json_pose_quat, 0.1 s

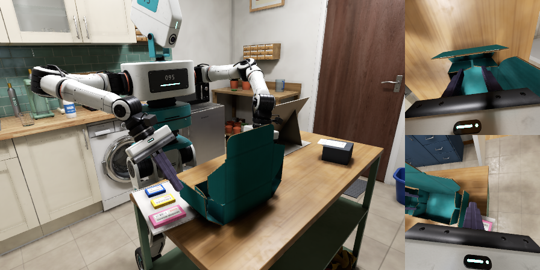R 603 -251 156, 42 29 -86, 1 -95 -31, 0. L 590 90 82, 2 -18 -98, 100 1 2, 54. Base. Camera 1118 -525 504, -77 55 -32, 59 80 -4
{"right": {"position": [0.603, -0.251, 0.156], "rotation": [0.157, -0.964, 0.027, -0.215], "gripper": 0.000}, "left": {"position": [0.590, 0.090, 0.082], "rotation": [0.073, 0.700, 0.708, -0.058], "gripper": 0.054}, "base": [0.000, 0.000, 0.000]}

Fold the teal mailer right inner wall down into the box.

{"right": {"position": [0.605, -0.251, 0.154], "rotation": [0.156, -0.964, 0.028, -0.214]}, "left": {"position": [0.584, 0.092, 0.064], "rotation": [0.063, 0.702, 0.707, -0.061], "gripper": 0.056}, "base": [0.000, 0.000, 0.001]}
